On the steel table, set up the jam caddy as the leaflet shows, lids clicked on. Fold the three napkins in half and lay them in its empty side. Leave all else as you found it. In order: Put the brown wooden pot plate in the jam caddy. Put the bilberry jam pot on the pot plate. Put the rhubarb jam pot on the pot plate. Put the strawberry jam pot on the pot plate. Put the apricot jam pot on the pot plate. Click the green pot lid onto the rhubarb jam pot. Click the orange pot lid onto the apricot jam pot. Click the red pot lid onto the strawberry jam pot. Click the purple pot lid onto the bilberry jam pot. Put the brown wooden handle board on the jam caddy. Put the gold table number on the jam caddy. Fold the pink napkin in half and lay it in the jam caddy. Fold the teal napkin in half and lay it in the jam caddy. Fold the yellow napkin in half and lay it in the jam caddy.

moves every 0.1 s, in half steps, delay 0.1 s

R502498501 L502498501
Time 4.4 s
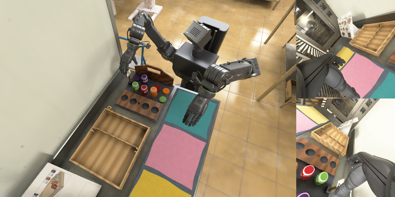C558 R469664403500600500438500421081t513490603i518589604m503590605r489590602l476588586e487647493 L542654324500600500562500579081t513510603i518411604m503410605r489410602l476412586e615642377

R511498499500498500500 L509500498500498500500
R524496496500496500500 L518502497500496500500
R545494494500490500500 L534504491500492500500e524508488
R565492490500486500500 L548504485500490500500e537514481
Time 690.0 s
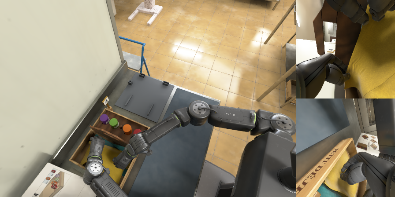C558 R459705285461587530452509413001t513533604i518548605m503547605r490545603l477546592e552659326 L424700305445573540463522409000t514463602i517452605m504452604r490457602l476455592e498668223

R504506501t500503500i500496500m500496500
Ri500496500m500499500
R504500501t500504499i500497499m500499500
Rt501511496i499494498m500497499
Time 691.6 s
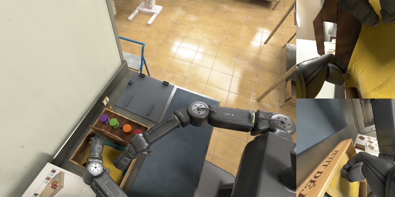C558 R458706282457588521452498412000t513537604i518544606m503542605r490542603l477543592e553662327 L424700305445573540463522409000t514463602i517452605m504452604r490457602l476455592e498668223

hold
R502498499498500501500
hold
hold
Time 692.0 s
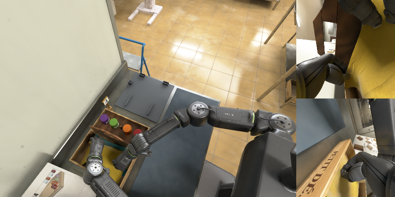C558 R457707281456588519452495412000t513537604i518544606m503542605r490542603l477543592e553663327 L424700305445573540463522409000t514463602i517452605m504452604r490457602l476455592e498668223

hold
R506500502
R506502502
R504504501
hold
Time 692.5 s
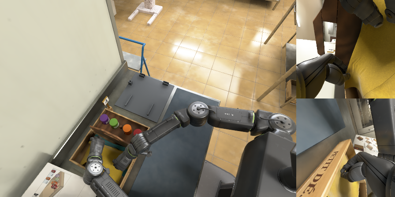C558 R457707282456588519452495412000t513537604i518544606m503542605r490542603l477543592e553663327 L424700305445573540463522409000t514463602i517452605m504452604r490457602l476455592e498668223

hold
Rt501506498i499495498m500498499r500496500l500496500
Rt501512495i499492497m501497498
Rt502516493i499490496m501496498
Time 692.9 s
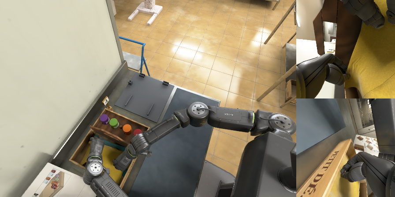C558 R457707282456588519452495412000t512537604i518544605m503541605r490539603l476541592e553663327 L424700305445573540463522409000t514463602i517452605m504452604r490457602l476455592e498668223

hold
R504498499m500496498 L505498497
R503498497 L503498497
R502498494 L502500494
R500498492 L500500494
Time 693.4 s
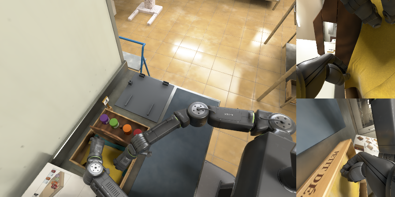C558 R457707281456588519452495412000t512540603i519544606m503541605r490538603l477539592e553663327 L424700305445573540463522409000t514463602i517452605m504452604r490457602l476455592e498668223

R500498492 L500500492498500501500
R500498492 L500500492
R500498494 L500500492
R500498494 L500500494
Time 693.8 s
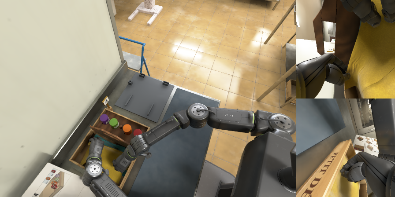C558 R457707280456588519452495412000t512540603i519544606m503541605r490538603l477539592e552663325 L424701304445574539463521409000t514463602i517452605m504452604r490457602l476455592e498668223

R502498494 L500500494
hold
hold
hold
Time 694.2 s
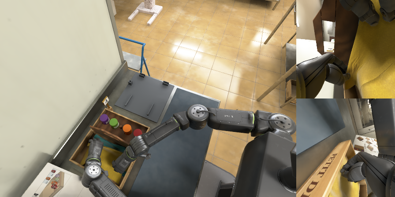C558 R456707279456588519452495412000t512540603i519544606m503541605r490538603l477539592e552663324 L423701303445574539463520409000t514463602i517452605m504452604r490457602l476455592e498668223

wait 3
L506496502
hold
hold
L506496500
hold
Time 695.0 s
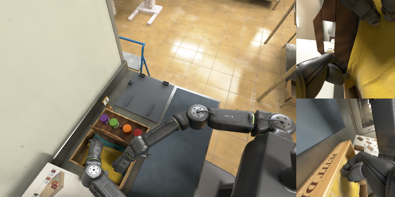C558 R456707279456588519452495412000t512540603i519544606m503541605r490538603l477539592e552663324 L423701303445574539463520409000t514463602i517452605m504452604r490457602l476455592e498668223

hold
hold
R508488502
R514478502502500501500
R522464504e507474527
